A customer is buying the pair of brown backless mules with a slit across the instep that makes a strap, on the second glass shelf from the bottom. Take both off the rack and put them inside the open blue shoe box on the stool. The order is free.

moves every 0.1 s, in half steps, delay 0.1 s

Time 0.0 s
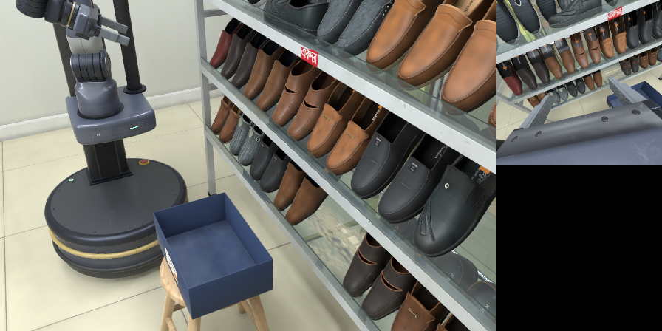C533 R419591551585547523527498404110e365545621

hold
R514508502501500498500
R535520504502498494500
R556534506504496491500
R573546506505496487496
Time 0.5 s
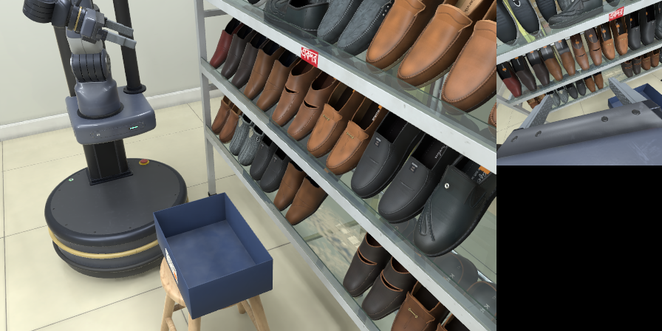C533 R427596552587543525528498404110e366545618

R581550507506496485500
R585552509505496487500
R585550509505496487500
R585550509506496485500
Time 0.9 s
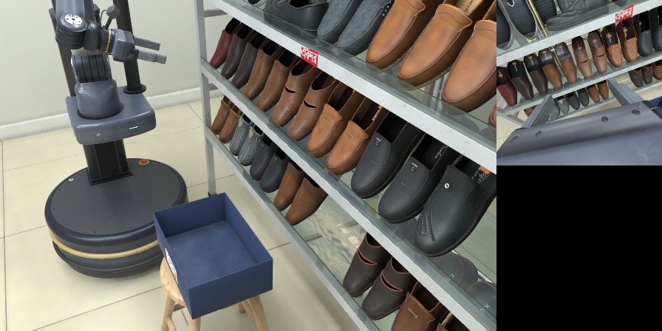C533 R445607554590533530532499405106e370547608

R586552507506496485500
R584552506505496487496
R586552507506496485500
R588552508506496485495
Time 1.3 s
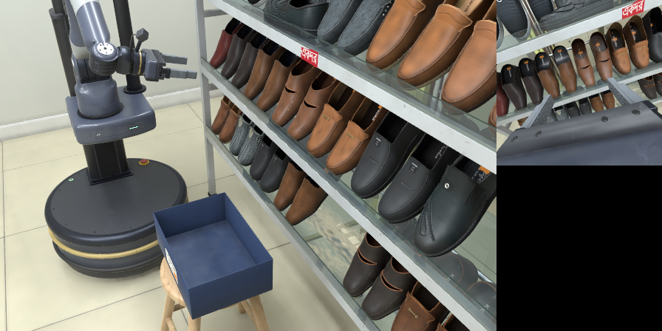C533 R464618556591522534535500406102e380552594

R586552507506496485500
R583550508505496487500
R583550508505496487500
R583550508506496485497
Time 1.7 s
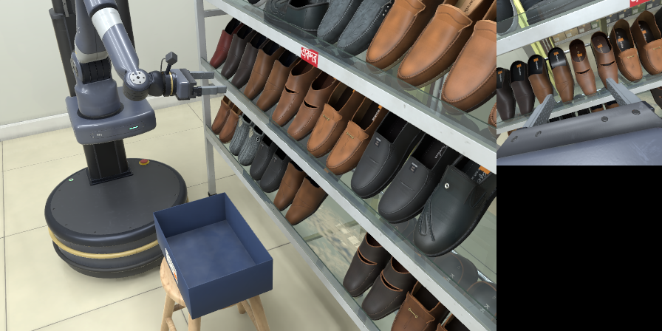C533 R485631558592510539539501408098e395562583

R585550509506496485500
R588546512505496487500
R581528518505498489500
R576510527503498488500
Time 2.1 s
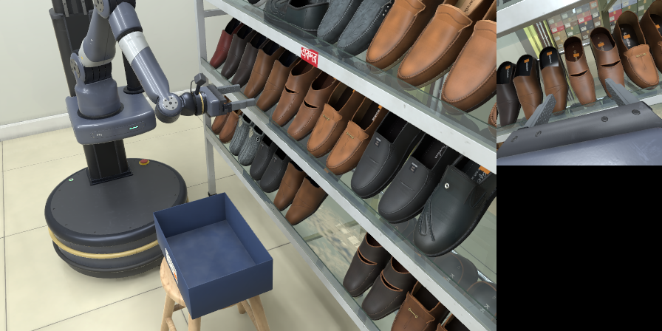C533 R502640560591500541541501409098e411575576

R553500524502498490500
R521498511
hold
R496496500
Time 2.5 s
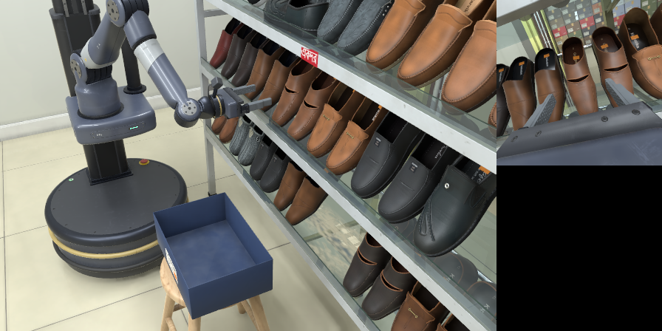C533 R509640563591496542542500409098e416578577

R496498500500500500497
R514498508
R542496519
R561496529
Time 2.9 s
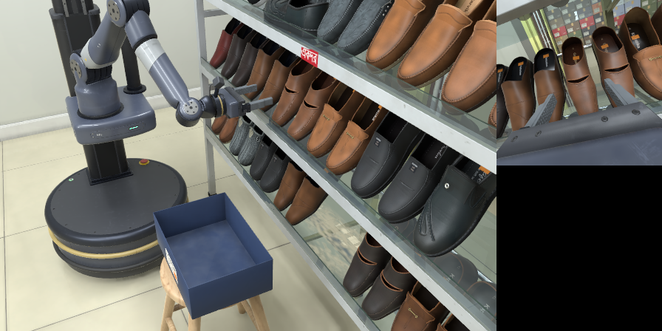C533 R516640566591496542542500409095e418579578

R568496534
R568496534
R566496534
R560494529
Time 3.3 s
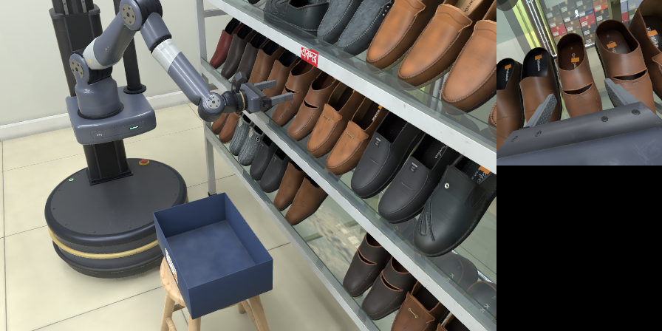C533 R529639572590496542542500409095e425583583

R554494526500502500500
R545496523
R534498518
R520496510500500500500
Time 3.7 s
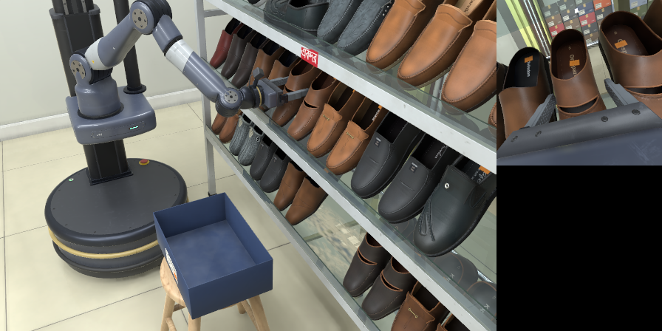C533 R540639577591497542542500409095e430586586

R507496505
hold
R497498501500500500460
R497498501500500500460
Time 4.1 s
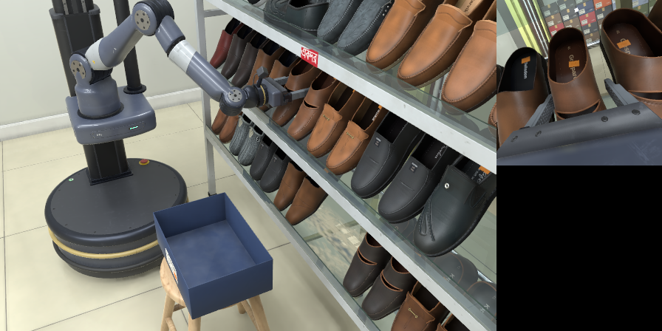C533 R541639578591497542542500409090e431587587

R500498500500502500460
R501498498500502500460
R498498499500500500490
R498500499500500500490
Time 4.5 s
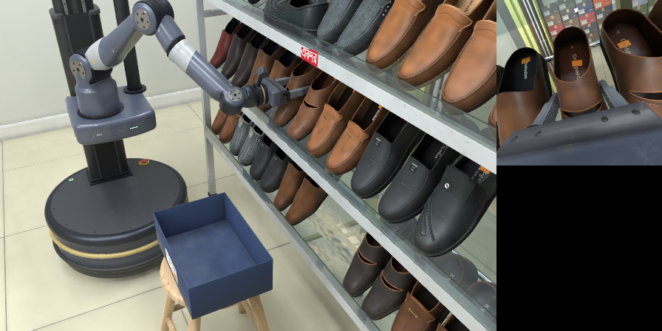C533 R541639578591497542542500409074e431587587

R498500499500500500490
R498500499500500500490
R498500499500500500490
R498500499500500500490
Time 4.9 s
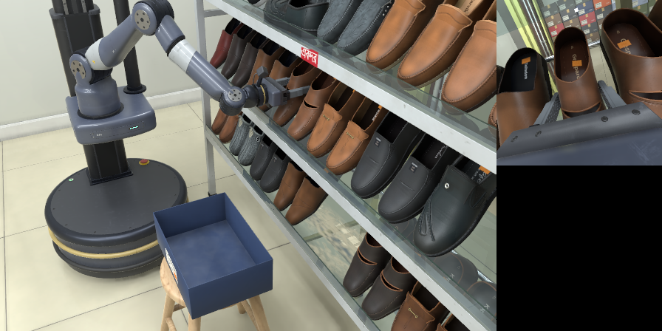C533 R541639578591497542542501409071e431587587

R498500499500500500490
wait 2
R506484502497500503500
R511466505495500507500
R510456506494500508500
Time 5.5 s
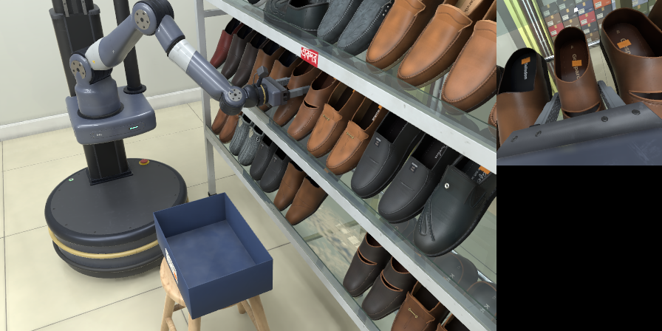C533 R542637578591499542542500409071e430585588

R498460504495500511500
R470480490493500517500
R440500473490500520500
R418508462491500516500
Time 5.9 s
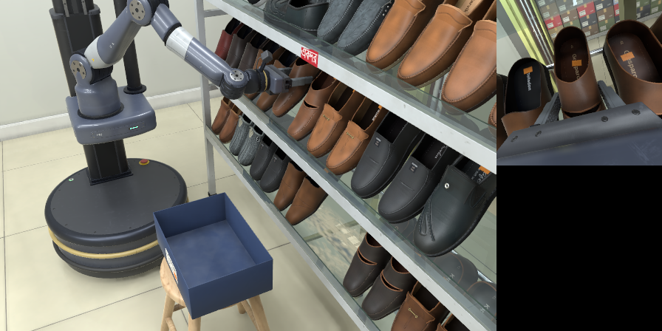C533 R539632577590512541542500409071e423577589

R412510462493500512500
R406510460494500508500
R405508457497500507500
R415508461
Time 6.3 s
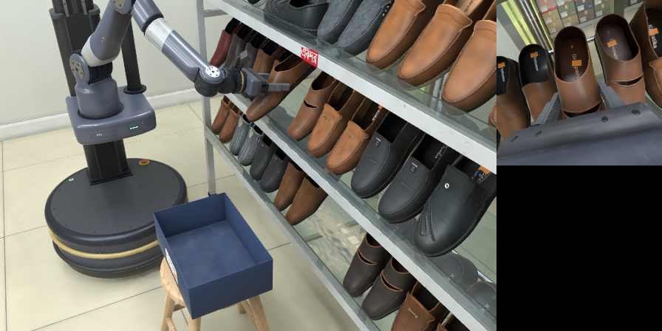C533 R517635567589523540541500409071e413570586

R425506467498498504500
R454502481
hold
hold
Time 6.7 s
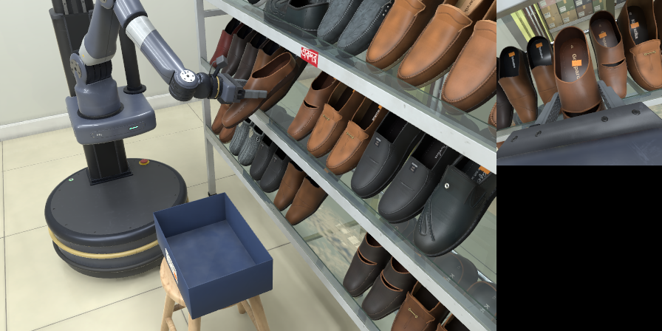C533 R507636562588525541542500409071e408567584

R499498502
hold
hold
R496496500
R495494502
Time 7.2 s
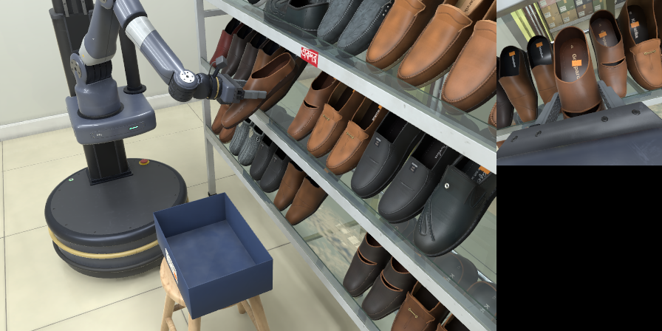C533 R507636562588525541542500409071e408568584

hold
R497496501
hold
hold
R484506481501512503500
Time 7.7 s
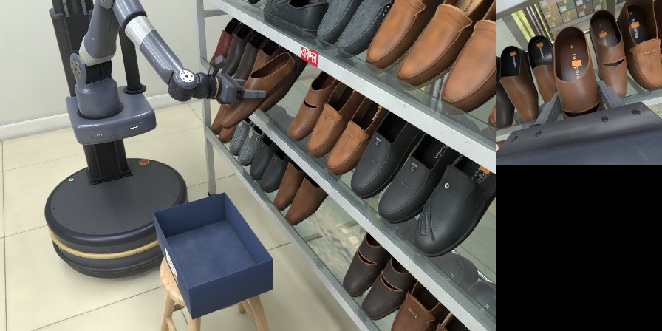C533 R507636562588525541542500409071e408567584

R468518461501522507500
R457526446502528512500
R455532436503532514500
R454536432503534514500
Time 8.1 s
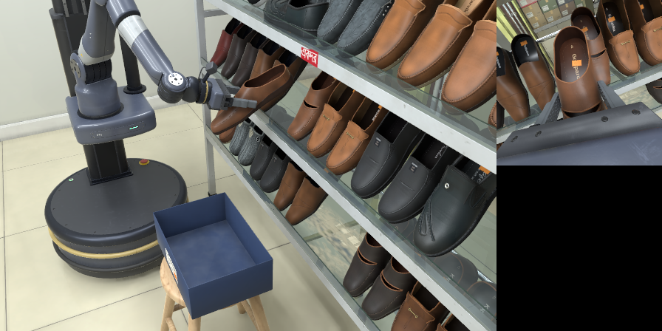C533 R498643549592533520519505402071e403565583

R454536432503536514500
R457536431503536514500
R460538429503534514500
R463540427504534512500
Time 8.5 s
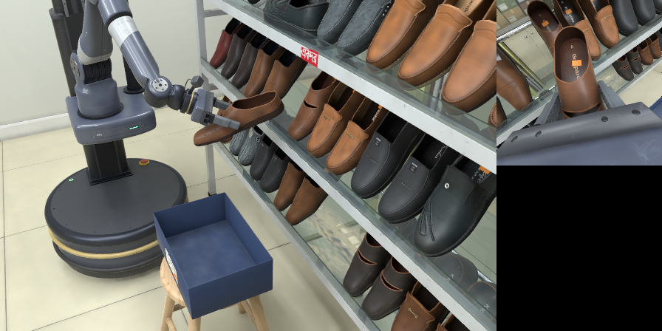C533 R489652533590542496492508401071e400564582

R464542429502534512500
R464542429501534513500
R465540427503534514500
R465540427503534514500
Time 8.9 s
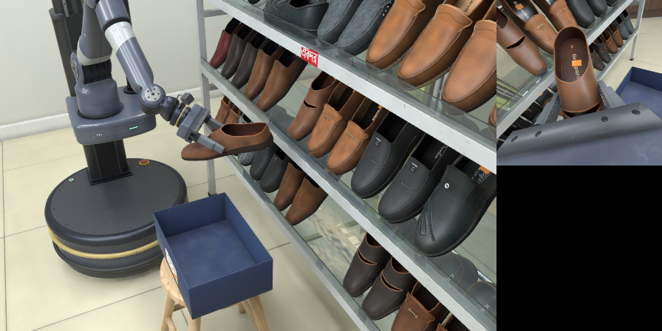C533 R482661517582552475466508406071e400567578

R465542427503536514500
R463540427502536512500
R462540428502536512500
R462540428501534513500
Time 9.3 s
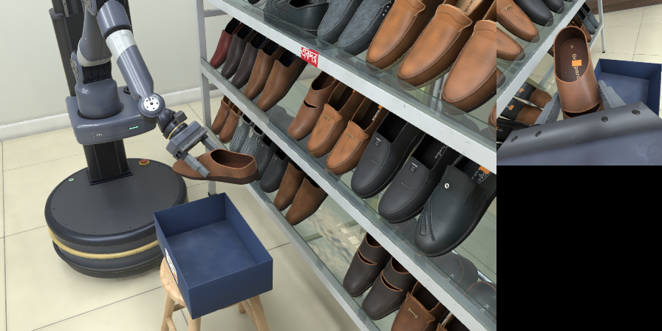C533 R475670503569559458444506417071e402571574

R463538431501534513500
R464540429501536513500
R465538432500534511500
R464540434502534512500
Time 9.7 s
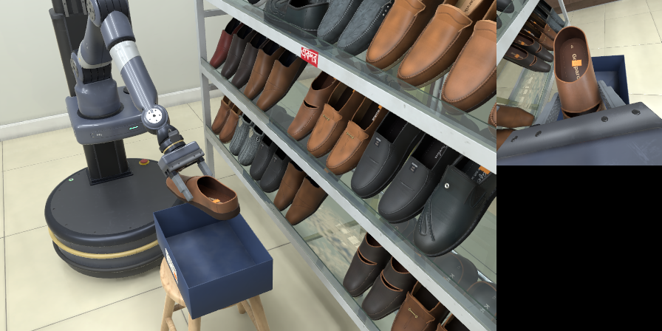C533 R467680488549566443424500435071e405578568

R467542439502534512500
R477550456504530512500
R488552478504522510500
R496534494
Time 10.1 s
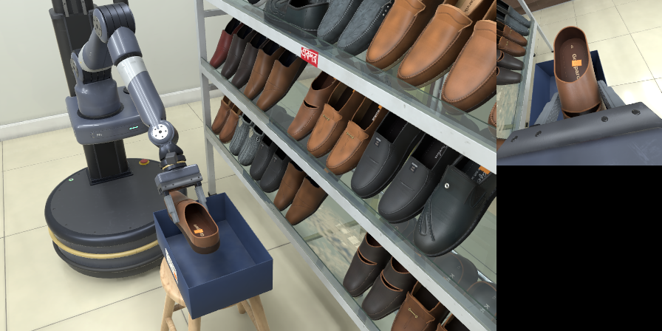C533 R461693478528572436412494454071e410587563

R498510499501502503500
R499496502500500500500
hold
R500496500
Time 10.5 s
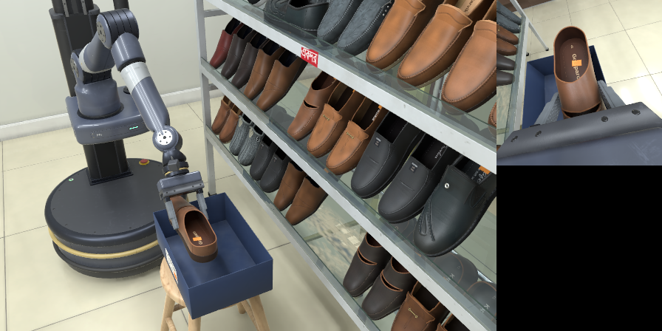C533 R461693478528572436411494454071e411589563

hold
hold
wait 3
R500494500
hold
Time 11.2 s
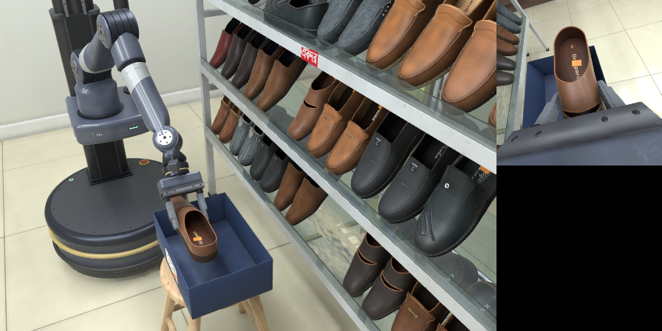C533 R461693478528572436411494454071e411589562

hold
hold
R497522497502502501500
R495548496506502502500
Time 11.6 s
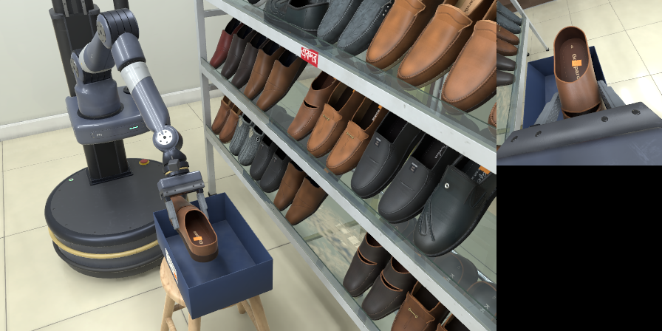C533 R461697477527573437411494455071e411590562

R495562496506500502500
R495558496504500502500
R497562497
R499562497
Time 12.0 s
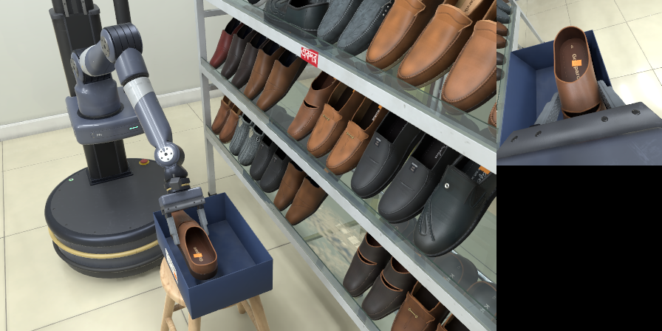C533 R461711476526575439411494454071e413600557

R500560500500500500500
R500558500
R499550502
R497540501
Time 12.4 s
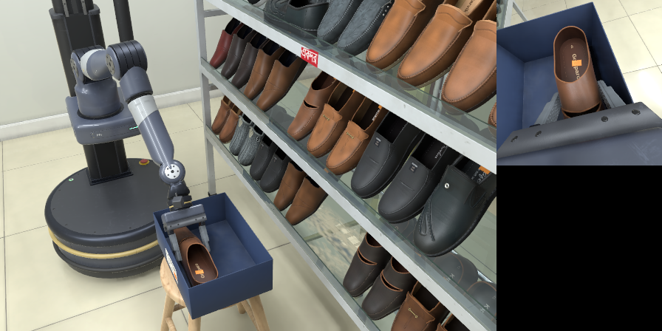C533 R461724477526575439411494454071e416610554

R498530499
R500524500500500500514
R501512503
R503500503
